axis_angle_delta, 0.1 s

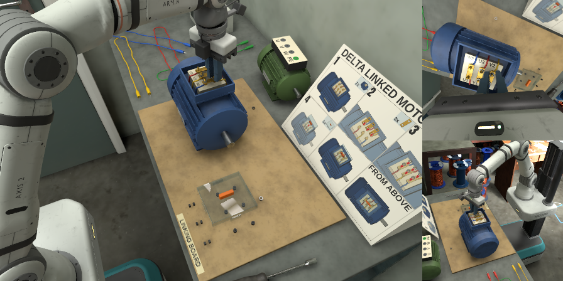R 601 272 242, 1 1 -100, 41 -91 0, 14. Base. Camera 374 -309 754, 21 59 -78, 92 -39 -5

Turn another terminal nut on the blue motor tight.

position: 0.0 0.0 0.0; rotation: 0.00 0.00 1.00 29.0
base: 0.0 0.0 0.0
